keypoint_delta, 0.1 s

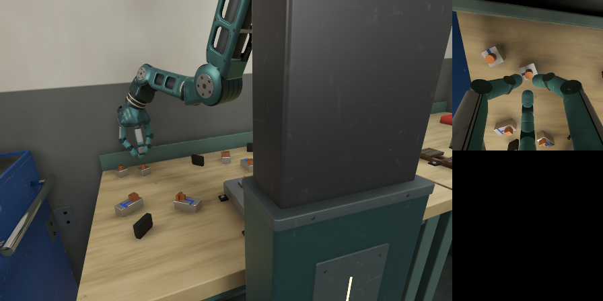R -295 285 771, -1 100 0, 100 1 -5, 19, tips 0 -18 153, 15 9 153, -16 9 152. Base. Camera 366, -2 36 93, 100 5 0

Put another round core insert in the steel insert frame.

R502518499498501500507500500t500500500i500501500m500500500 B500500500
